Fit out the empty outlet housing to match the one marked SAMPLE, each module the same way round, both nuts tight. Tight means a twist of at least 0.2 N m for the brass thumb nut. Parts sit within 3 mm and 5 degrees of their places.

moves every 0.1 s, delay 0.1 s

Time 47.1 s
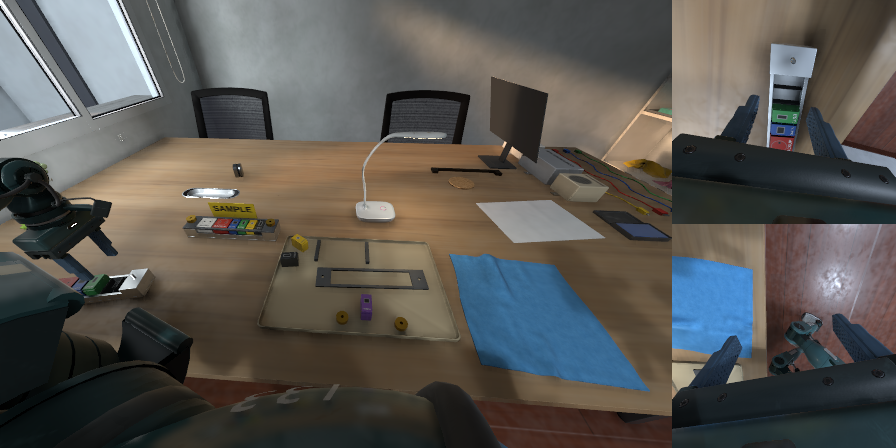C541 R623569257500600500522500402110e629537185 L372601330500600500495500400058e373550254 E524540

L566499520500547499500e502495531
L567499521500548499500e504494536
L567500520500548499500e508493543
L566499521501547499500
L565500520500546500500
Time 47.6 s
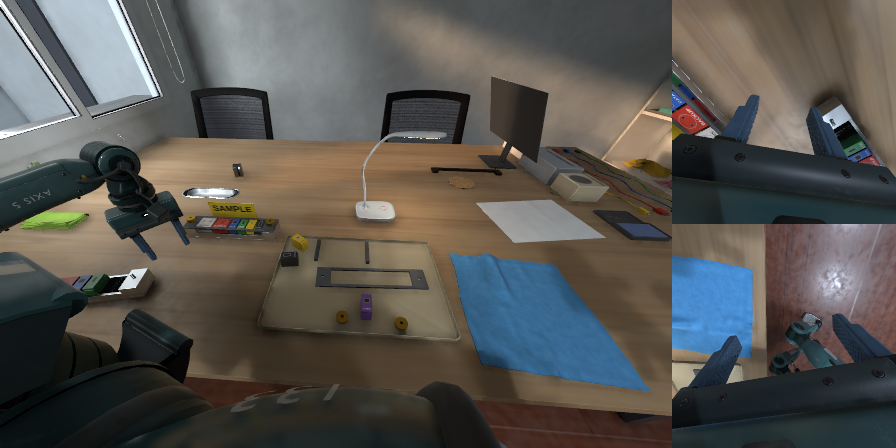C541 R623568257500600500522500402110e629537185 L407600340500600500423500437058e375547272 E524540

L566500520500547500500
L566499521500547499500
L566499520500547499500
L566499520500545499500e538489550
L567501521501541499500e541489547
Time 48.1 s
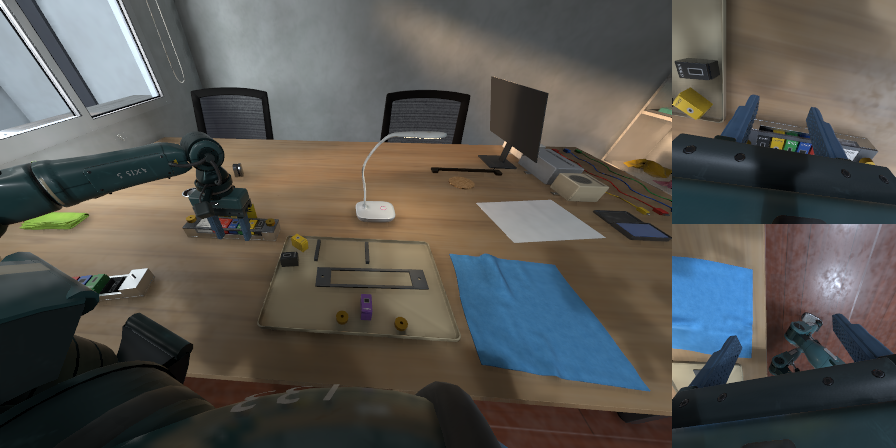C541 R623568257500600500522500402110e629537185 L441600350500600499401500516058e387542299 E524540

L564502521501534499500e544491542
L555507516500521500500
L543512513500509500500
L526515509
L511514505
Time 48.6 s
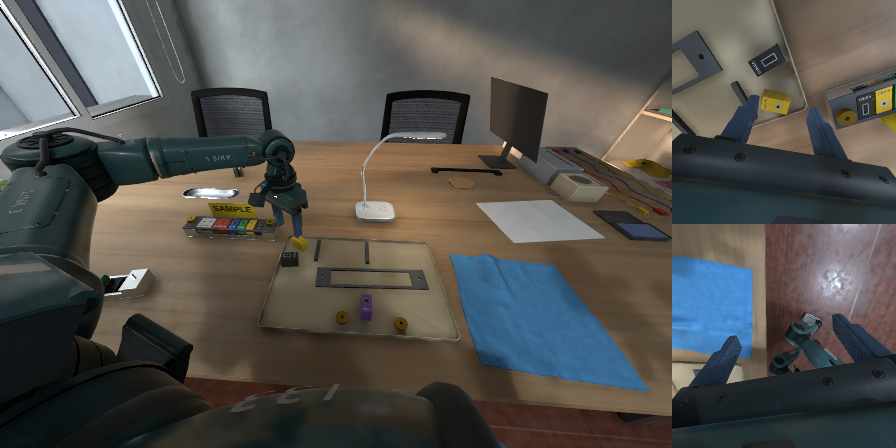C541 R623569257500600500522500402110e629537185 L472603359500600499422500563058e409539320 E524540

L503508502
hold
hold
hold
L500507502
L501515504501501500500
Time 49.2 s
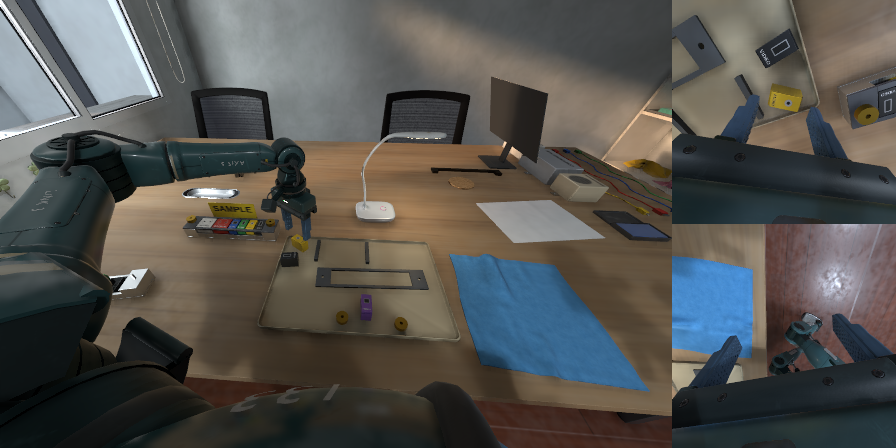C541 R623569257500600500522500402110e629537185 L475607360500600500422500562058e412540321 E524540

L500519503
L500517501
L500515500
L500514500500500500460
L500508500500500500460
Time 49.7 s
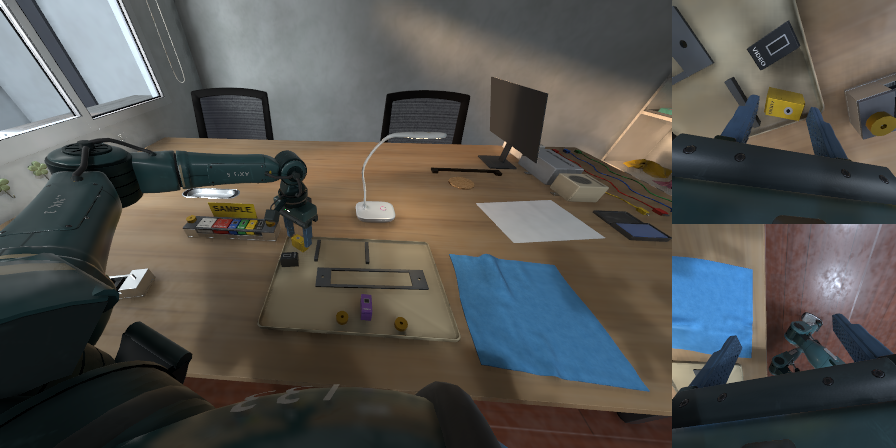C541 R623569257500600500522500402110e629537185 L475615361500600500422500563058e413543322 E524540

L500503500500500500460
L500500500500500500460
L500500500500500500490
L500500500500500500490
L500500500500500500490
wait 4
L500487500
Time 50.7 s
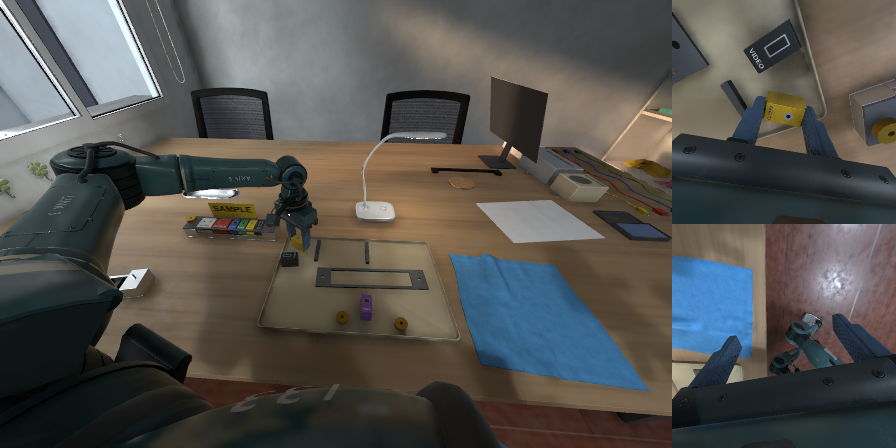C541 R623569257500600500522500402110e629537185 L475617361500600500422500563044e413544322 E524540

L499473499
L491459497500501500500
L479455493500503500500
L461464488500507499500
L445480482499511500500
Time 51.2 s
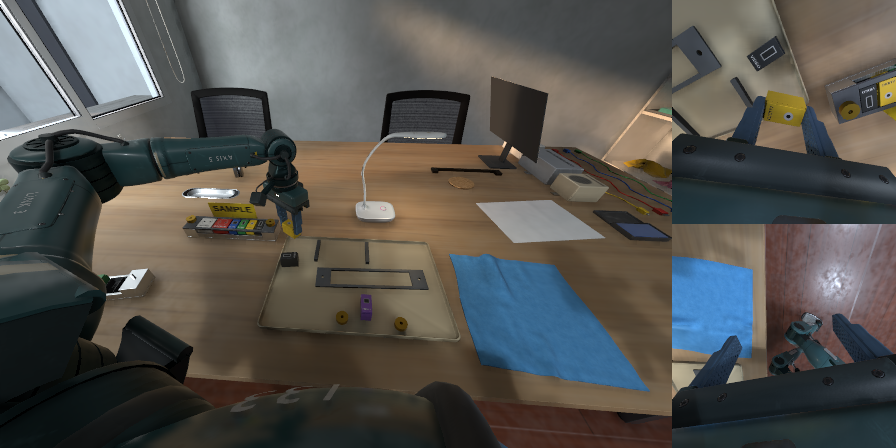C541 R623569257500600500522500402110e629537185 L469600360500600501424500565044e408540319 E524540

L435492479499514500500
L435497478499515500500
L435499478499515500500
L435500479499515500500
L435501479499515500500
